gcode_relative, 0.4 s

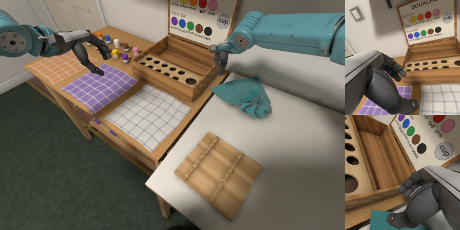R 719 -184 125, 3 0 -100, 100 1 3, 50, tips 15 15 124, 21 80 125, 4 80 125. L 603 211 222, 12 -43 -89, -98 9 -17, 53, tips 15 -13 124, 21 -81 125, 4 -81 125. Base. Head 0 52. Camera 166 0 520, 62 0 -78, 0 -100 0

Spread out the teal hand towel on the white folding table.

T1 G91 G1 X-6.7 Y-7.6 Z-14.8 A0.1 B-0.1 C-11.3 S44.9
T1 M100 (thumb) 0.1 -2.5 0.7
T1 M100 (index) 0.0 -0.3 0.7
T1 M100 (middle) 0.0 -1.0 0.6
T2 G91 G1 X0.0 Y0.0 Z0.0 A0.0 B0.0 C0.0 S52.8
